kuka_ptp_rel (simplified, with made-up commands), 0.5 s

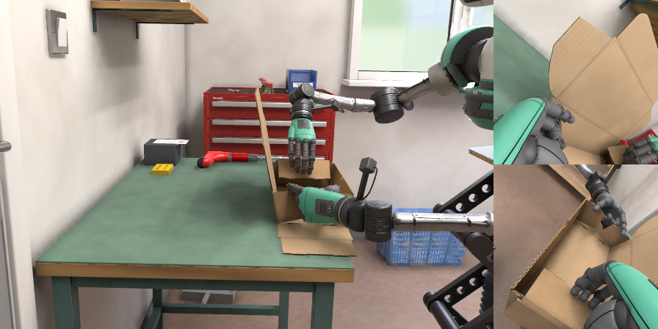R joints 57 36 -47 84 88 -81 -60, 521 -122 850, 1 0 -100, -3 100 0, 53, tips 16 12 124, 21 80 126, 4 80 125, -12 77 122, -28 77 109. L joints 12 32 -10 88 123 -45 -4, 527 150 864, 1 -100 -4, -100 -1 1, 62, tips 14 6 124, 16 -99 126, 6 -44 75, -10 -40 66, -21 -39 60. Torso joints 234. Base. Camera 624 1189 1152, 5 -97 -22, -100 -6 2

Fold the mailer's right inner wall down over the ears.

R: PTP_REL {A1 0.06, A2 -0.10, A3 -0.03, A4 -0.20, A5 0.00, A6 -0.03, A7 -0.08}
R: GRIP(50.2)
R: SET_thumb({thumb_x -0.4, thumb_y 1.0, thumb_z 1.1})
R: SET_middle({middle_x 1.0, middle_y 0.9, middle_z 1.1})
L: PTP_REL {A1 0.30, A2 1.01, A3 -0.90, A4 0.29, A5 -0.71, A6 1.03, A7 2.89}
L: GRIP(63.7)
L: SET_thumb({thumb_x 1.5, thumb_y -1.1, thumb_z 0.3})
L: SET_index({index_x -1.2, index_y -1.2, index_z -0.6})
